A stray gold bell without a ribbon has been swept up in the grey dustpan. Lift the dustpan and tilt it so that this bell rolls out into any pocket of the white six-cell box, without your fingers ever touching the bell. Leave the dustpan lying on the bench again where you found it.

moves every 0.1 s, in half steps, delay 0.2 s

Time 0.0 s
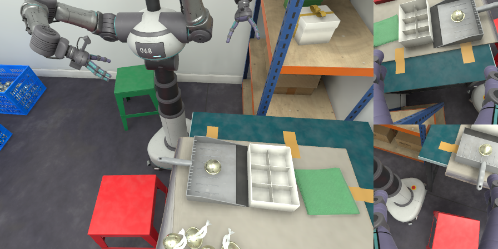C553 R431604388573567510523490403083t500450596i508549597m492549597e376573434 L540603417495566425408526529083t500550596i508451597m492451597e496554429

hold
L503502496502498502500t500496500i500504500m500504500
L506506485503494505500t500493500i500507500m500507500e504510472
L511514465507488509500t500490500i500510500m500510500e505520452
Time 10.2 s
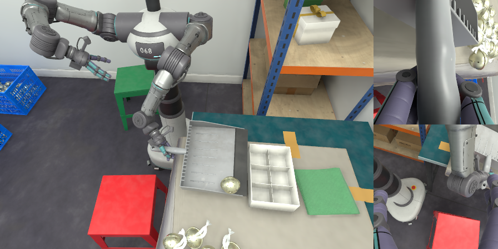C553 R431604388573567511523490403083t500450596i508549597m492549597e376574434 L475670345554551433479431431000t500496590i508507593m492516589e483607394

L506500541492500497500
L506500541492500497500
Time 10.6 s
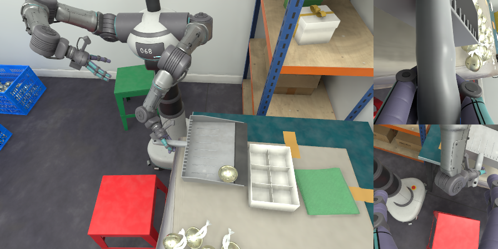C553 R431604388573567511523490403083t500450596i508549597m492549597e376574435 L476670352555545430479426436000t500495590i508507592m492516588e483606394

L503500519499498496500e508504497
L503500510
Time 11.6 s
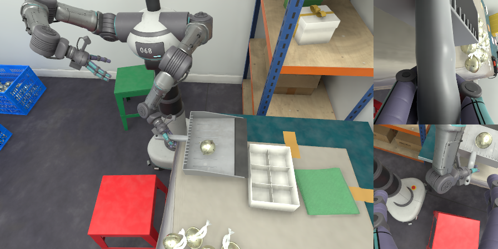C553 R431604388573567511523490403083t500450596i508549597m492549597e376574434 L477671357555542428478424439000t500496590i508507592m492515589e484607394

L506494458495502503500
L510484461495502507500i500523477m500507494
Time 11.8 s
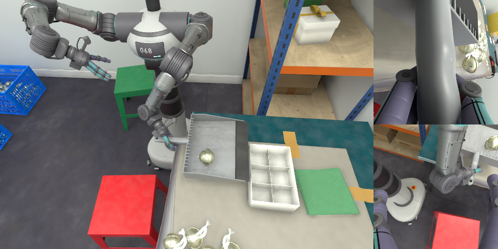C553 R431604388573567511523490403083t500450596i508549597m492549597e376574434 L477671353554541427479423440000t500495590i508507592m492515589e485607393

L514464470498502516500
L521442481501500524500
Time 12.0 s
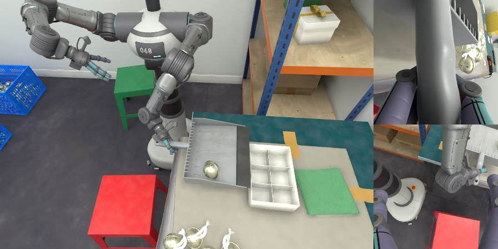C553 R431604388573567511523490403083t500450596i508549597m492549597e376574434 L478670348553541426480421442000t500495590i508507592m492516588e486608393

L525426491502500531500
L529418496503500533500
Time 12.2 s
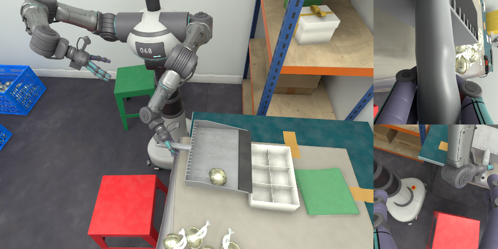C553 R431604388573567511523490403083t500450596i508549597m492549597e376574434 L480666345549545426486420442000t500495590i508507592m492516589e489605392

L531416496505500535500
L533418497505500535500
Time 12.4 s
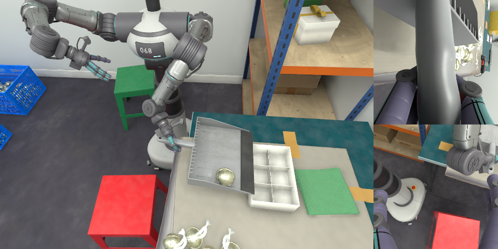C553 R431604388573567511523490403083t500450596i508549597m492549597e376574434 L482657345543552426497419441000t500495590i508507592m492516589e496596392

L537422497505500533500
L537430495506500531500
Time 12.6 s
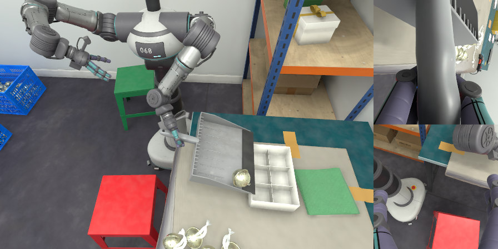C553 R431604388573567511523490403083t500450596i508549597m492549597e376574434 L486648344535559427508421439000t500496590i508508592m492516589e505587394

L529448496505500523500
L520466499502500514500
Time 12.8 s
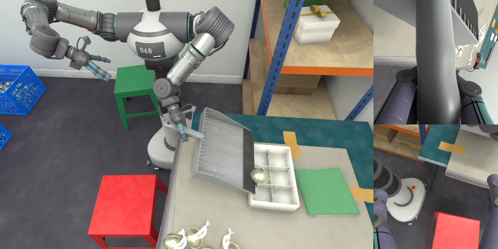C553 R431604388573567511523490403083t500450596i508549597m492549597e376574434 L490640344527565429519424438000t500496590i508508592m492516589e515581397

L510484499
hold
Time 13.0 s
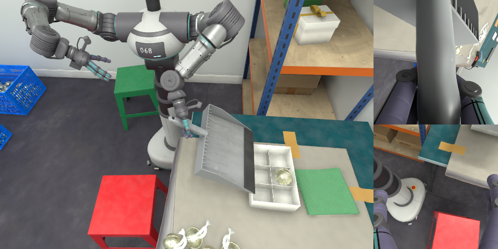C553 R431604388573567511523490403083t500450596i508549597m492549597e376574434 L493636343521568430525427437000t500495590i508508592m492516589e522579400

hold
L494508499499500494500
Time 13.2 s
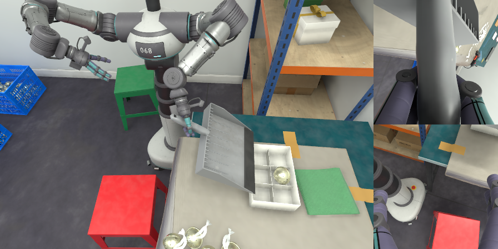C553 R431604388573567511523490403083t500450596i508549597m492549597e376574434 L493634343520568430526427437000t500495590i508508592m492516589e525578401

L486520500499500490500
L472536498499500482500
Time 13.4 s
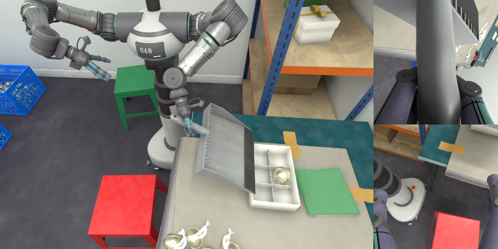C553 R431604388573567511523490403083t500450596i508549597m492549597e376574434 L493635343520568430526427437000t500495590i508508592m492516589e525578401

L462550497496500473500
L458558496496500469500t500488493i500523477
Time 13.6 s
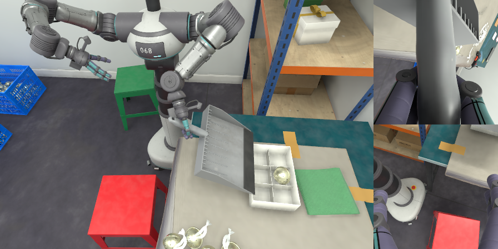C553 R431604388573567511523490403083t500450596i508549597m492549597e376573434 L491638343523567429523426437000t500495590i508508592m492516589e522579400

L456562496496500469500
L456564496494500469500
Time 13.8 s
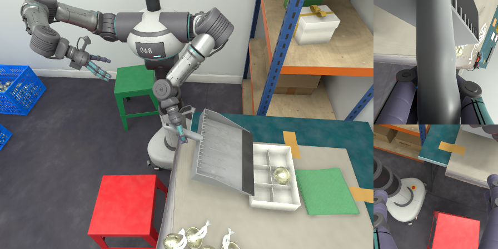C553 R431604388573567511523490403083t500450596i508549597m492549597e376573434 L487644342530563428515423438000t500496590i508508592m492516589e515582397

L456564496494500469500
L464566497496500471500
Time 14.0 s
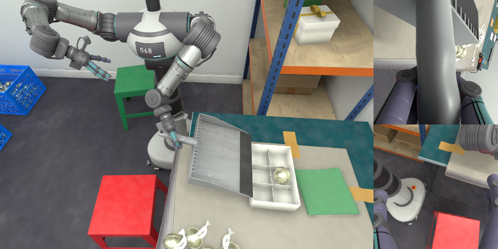C553 R431604388573567511523490403083t500450596i508549597m492549597e376573434 L482651341536558427506421440000t500496591i508508592m492516589e506587394

L474570498497500477500
L488574500499500482500
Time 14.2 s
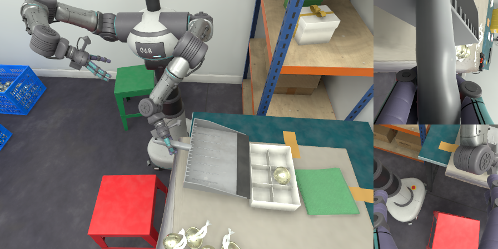C553 R431604388573567511523490403083t500450596i508549597m492549597e376573434 L478658341543552426498419441000t500496591i508508592m492516589e497595392

L496574501498500486500
L500572502497500490500
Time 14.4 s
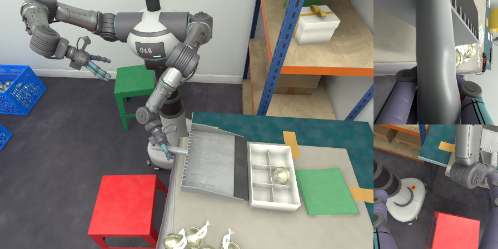C553 R431604388573567511523490403083t500450596i508549597m492549597e376573434 L475666341546549426492419442000t500496591i508508592m492516589e490603392

L502566502499500492500
L504550501
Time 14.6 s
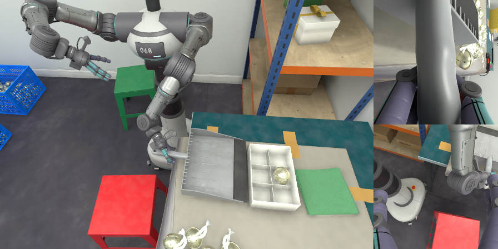C553 R431604388573567511523490403083t500450596i508549597m492549597e376573434 L475674341548546425488419443000t500495591i508508592m492516589e487612393

L506534501501500494500
L504520501
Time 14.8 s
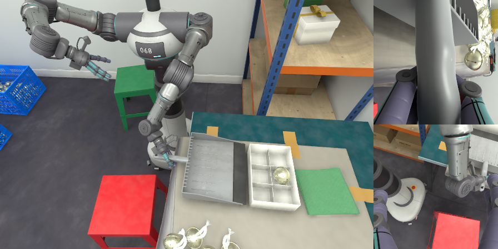C553 R431604388573567511523490403083t500450596i508549597m492549597e376573434 L475681341549545425487419443000t500496591i508508592m492516589e485619394

L502508500
L502502500
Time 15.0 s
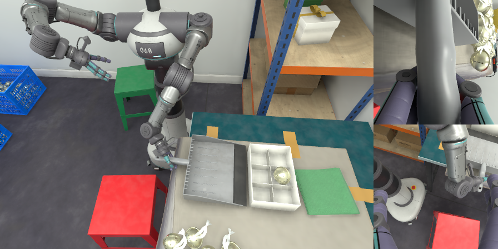C553 R431604388573567511523490403083t500450596i508549597m492549597e376573434 L476685341550544426486419442000t500496591i508508592m492516589e485624395

L502500500500500500500t500490494i500519483m500505496
Lt500496498i500508495m500502498
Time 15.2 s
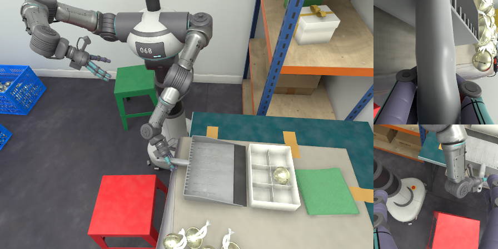C553 R431604388573567511523490403083t500450596i508549597m492549597e376573434 L476685341550544426486419442000t500496591i508508592m492516589e485625396

L502498502t500501500i500501500m500499500
Li500500499
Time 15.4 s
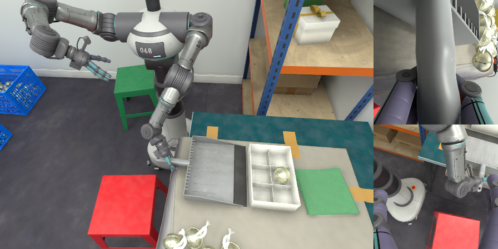C553 R431604388573567511523490403083t500450596i508549597m492549597e376573434 L476686341550545426486419443000t500496591i508508592m492516589e485625396

L500498502t500501500i500500499
Lt500501500m500499500
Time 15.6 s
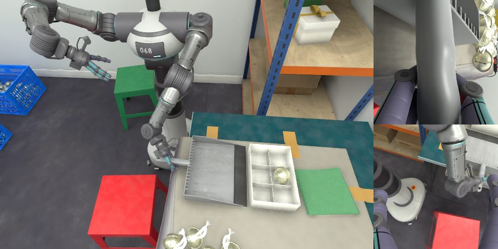C553 R431604388573567511523490403083t500450596i508549597m492549597e376573434 L476686341550545425486419443000t500497591i508506593m492514590e485625396

Lt500505502i500496501m500492503
L500498500500500500500t500509504i500488503m500482506
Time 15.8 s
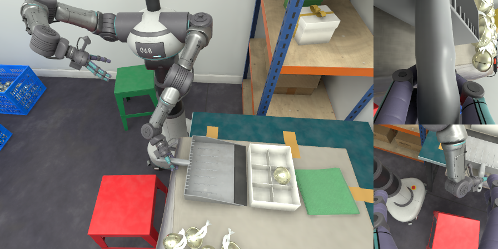C553 R431604388573567511523490403083t500450596i508549597m492549597e376574434 L476685341550544425486419443000t500497591i508505593m492514590e485625396

Lt500515505i500481504m500474507
Lt500521505i500476503m500473506
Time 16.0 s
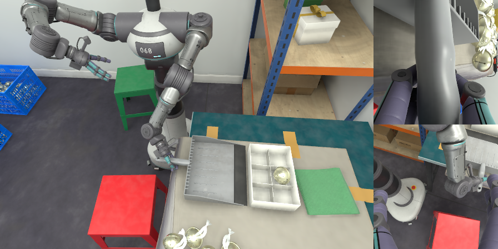C553 R431604388573567511523490403083t500450596i508549597m492549597e376574434 L476685341550544425486419443000t500497590i508504593m492512590e485625396

Lt500527504i500479504m500477505
Lt500516502i500486501m500484502
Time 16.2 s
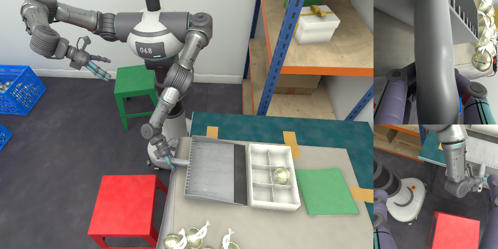C553 R431604388573567511523490403083t500450596i508549597m492549597e376573434 L476685341550544425486419443000t500501592i508497594m492501593e485625396

Lt500505501i500494501
Lt500499500i500498500
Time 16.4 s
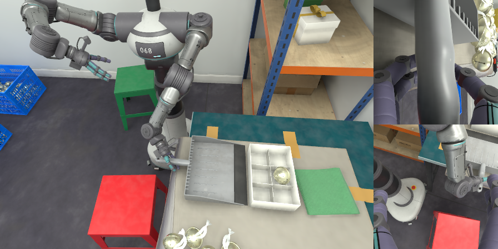C553 R431604388573567511523490403083t500450596i508549597m492549597e376573434 L476685341550544425486419443023t500519596i508483597m492486596e485625396

hold
hold
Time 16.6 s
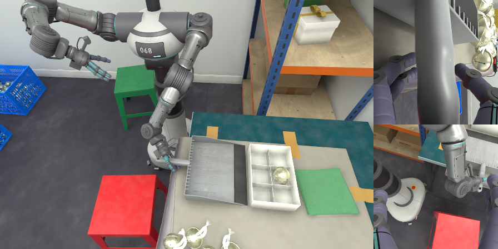C553 R431604388573567511523490403083t500450596i508549597m492549597e376573434 L476685341550544425486419443030t500522596i508480597m492481597e485625396

L501498504t500503500i500498500m500497500
L501496508t500506500i500494500m500494500
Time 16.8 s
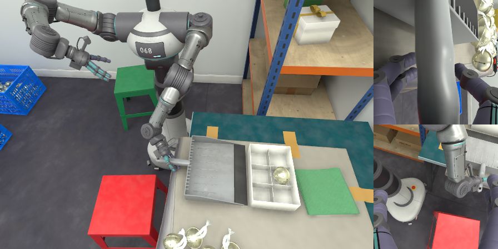C553 R431604388573567511523490403083t500450596i508549597m492549597e376573434 L476685341550544425486419443029t500520596i508480597m492480597e485625396

L503492510t500509500i500491500m500491500
L504490515t500511500i500489500m500489500
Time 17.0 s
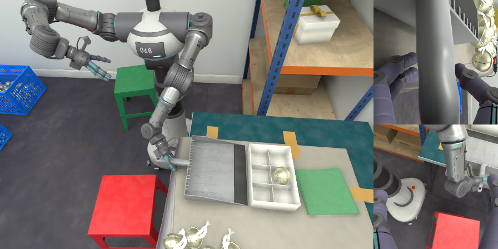C553 R431604388573567511523490403083t500450596i508549597m492549597e376574434 L476685341550544425486419443031t500522596i508479597m492479597e485625395

L503488519t500512500i500488500m500488500
L501488522t500512500i500488500m500488500
